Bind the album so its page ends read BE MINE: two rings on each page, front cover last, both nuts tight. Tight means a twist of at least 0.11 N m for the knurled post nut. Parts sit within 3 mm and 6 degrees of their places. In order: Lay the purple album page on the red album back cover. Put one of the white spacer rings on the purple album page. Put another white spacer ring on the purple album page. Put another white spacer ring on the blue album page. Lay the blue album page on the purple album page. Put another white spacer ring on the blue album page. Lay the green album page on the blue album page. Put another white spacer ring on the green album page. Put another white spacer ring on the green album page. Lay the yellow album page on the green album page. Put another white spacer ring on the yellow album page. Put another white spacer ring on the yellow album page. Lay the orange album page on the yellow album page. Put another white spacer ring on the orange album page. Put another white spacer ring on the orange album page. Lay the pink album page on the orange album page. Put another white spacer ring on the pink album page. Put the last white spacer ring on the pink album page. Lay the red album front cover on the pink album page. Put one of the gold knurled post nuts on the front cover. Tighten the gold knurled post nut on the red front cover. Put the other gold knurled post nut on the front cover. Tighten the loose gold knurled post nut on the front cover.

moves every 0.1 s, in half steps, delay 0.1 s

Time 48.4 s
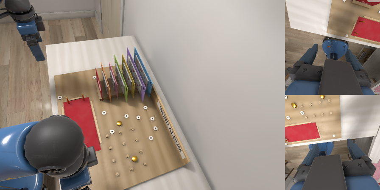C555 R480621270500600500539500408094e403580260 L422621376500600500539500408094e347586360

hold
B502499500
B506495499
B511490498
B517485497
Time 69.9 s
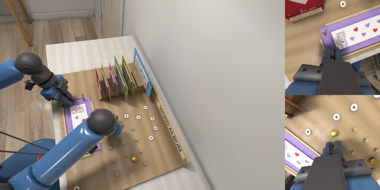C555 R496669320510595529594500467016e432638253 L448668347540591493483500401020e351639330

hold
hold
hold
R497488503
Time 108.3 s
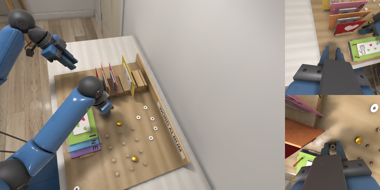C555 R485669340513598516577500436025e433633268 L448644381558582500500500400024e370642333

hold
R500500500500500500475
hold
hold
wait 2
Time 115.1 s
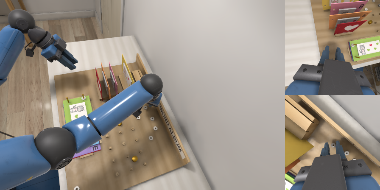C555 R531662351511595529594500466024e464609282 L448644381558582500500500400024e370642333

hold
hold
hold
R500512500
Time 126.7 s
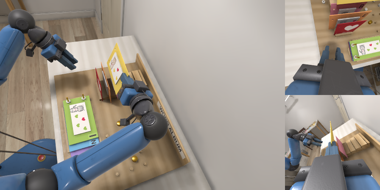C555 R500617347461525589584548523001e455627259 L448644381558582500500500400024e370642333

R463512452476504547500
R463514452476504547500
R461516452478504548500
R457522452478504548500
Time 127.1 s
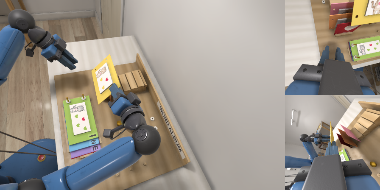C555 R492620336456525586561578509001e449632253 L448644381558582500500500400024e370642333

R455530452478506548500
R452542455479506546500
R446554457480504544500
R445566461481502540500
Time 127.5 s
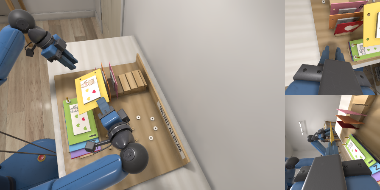C555 R482628326451523584530595492001e438638246 L448644381558582500500500400024e370642333

R447574468483502534500
R462568479489502522500
R480552489494502511500
R493528496
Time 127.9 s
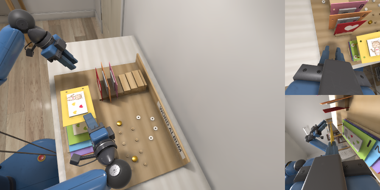C555 R472644320448520583508598481001e428640242 L448644381558582500500500400024e370642333

hold
R500500500
hold
hold
hold
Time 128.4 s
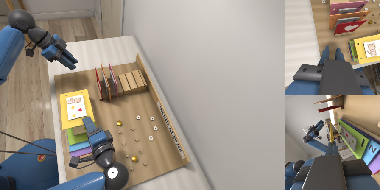C555 R471646319448521583507598480001e428640242 L448644381558582500500500400024e370642333

hold
R503506499
R503510499
R501510498
R501510498
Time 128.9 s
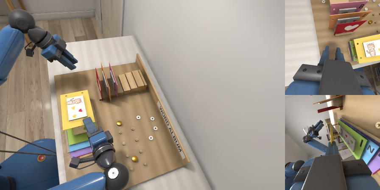C555 R472647319448521583507598480001e428640242 L448644381558582500500500400024e370642333

R500512500
R500514500
R500518500
R500524500
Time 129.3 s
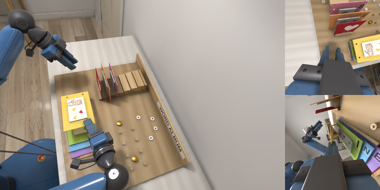C555 R472650319448521583507598480001e428640242 L448644381558582500500500400024e370642333

R498526499
R498524499
R500514500
hold
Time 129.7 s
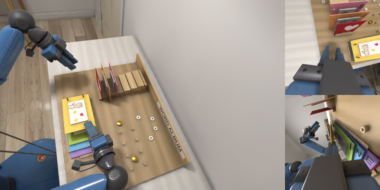C555 R472656319448520583507598480001e428640242 L448644381558582500500500400024e370642333

hold
hold
hold
R500500500500500500540
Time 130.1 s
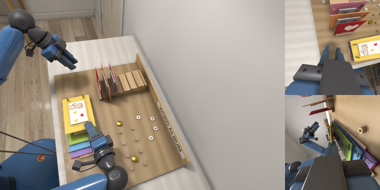C555 R472656319448520583507598480001e428640242 L448644381558582500500500400024e370642333

R500500500500500500540
R500500500500500500540
R500500500500500500540
R500498500500500500540
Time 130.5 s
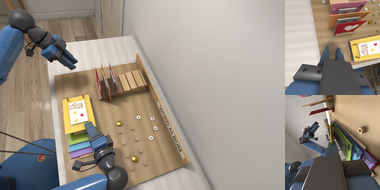C555 R472656319448520583507598481003e428640242 L448644381558582500500500400024e370642333

R498498499500500500540
hold
R500500500
hold
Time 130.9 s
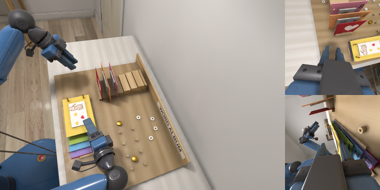C555 R472656319448520583507598481050e428640242 L448644381558582500500500400024e370642333

hold
hold
hold
R507502483
R513498466
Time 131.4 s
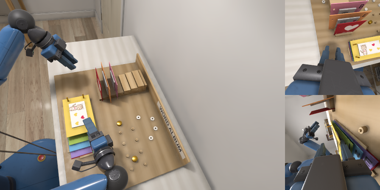C555 R472656318447520583507598481050e428640242 L448644381558582500500500400024e370642333

R517486459
R522474465495498496500
R536484493483496482500
R553500524471496465475
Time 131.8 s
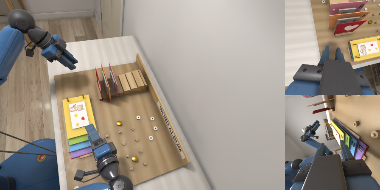C555 R478652312448528581513596475050e432640242 L448644381558582500500500400024e370642333

R561514539467494460500
R563518539465494459500
R564518537465494459500
R562518537465494457500
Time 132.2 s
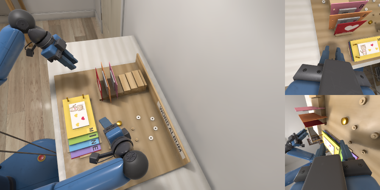C555 R492656320459562566543578453038e444635250 L448644381558582500500500400024e370642333

R564518537465494457500
R564516535465496457500
R566514536465496457500
R566514536465494459500
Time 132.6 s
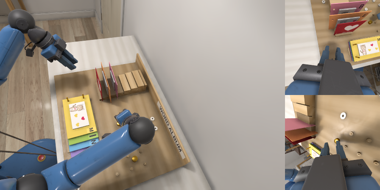C555 R504659327478585548563550440025e450630258 L448644381558582500500500400024e370642333

R567514534465494459500
R565512534467496458500
R554508528472496464500
R541506522479496474500
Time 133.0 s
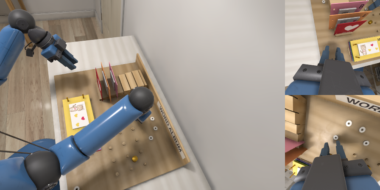C555 R520662336507598521576508436025e456621273 L448644381558582500500500400024e370642333

R524504512488498486500
hold
hold
hold
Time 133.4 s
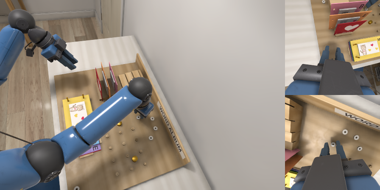C555 R523663337513598516577500436025e457619276 L448644381558582500500500400024e370642333

hold
hold
R500512500
R498522499
R499526497
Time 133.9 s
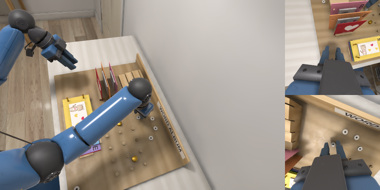C555 R523665337513598516577500436025e456619276 L448644381558582500500500400024e370642333

R500524500
R500518500
R500510500
hold
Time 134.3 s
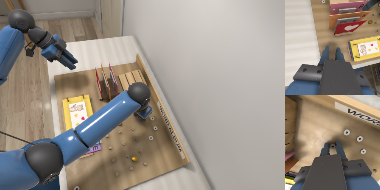C555 R523669337513598516577500436025e456620275 L448644381558582500500500400024e370642333

hold
R500500500500500500475
hold
hold
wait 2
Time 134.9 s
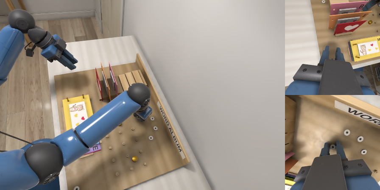C555 R523670337513598516577500436016e456620275 L448644381558582500500500400024e370642333

hold
hold
hold
R485478499
R467458498
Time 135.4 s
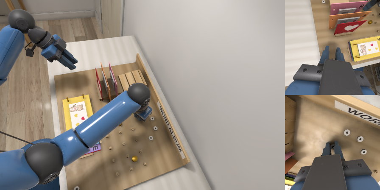C555 R523669337513598516577500436016e455620275 L448644381558582500500500400024e370642333

R436460496
R407472495
R396478498500500500500
R396478502
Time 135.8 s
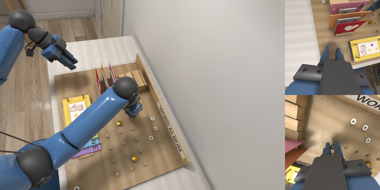C555 R507661337514598516577500436016e444628271 L448644381558582500500500400024e370642333

R397478513
R399478526
R404478538
R409478548
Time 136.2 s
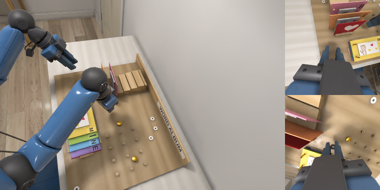C555 R484656341514598516577500436016e434631272 L448644381558582500500500400024e370642333

R411478555
R416482557
R437498545
R459510529
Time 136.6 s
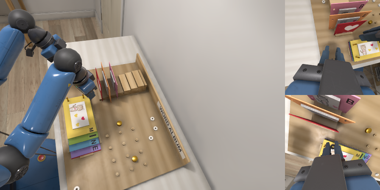C555 R465652353514598516577500436016e429630278 L448644381558582500500500400024e370642333

R481510515
R494504504
hold
hold
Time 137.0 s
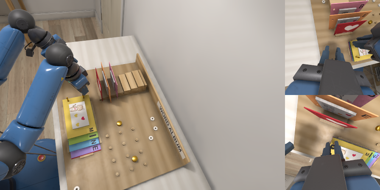C555 R461654355513598516577500436016e427630278 L448644381558582500500500400024e370642333

hold
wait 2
R499504496
R500510494
R499510496
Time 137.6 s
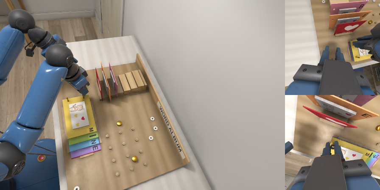C555 R462655355513598516577500436016e427630277 L448644381558582500500500400024e370642333

R499510497
R500516500
R500522500
R500530500
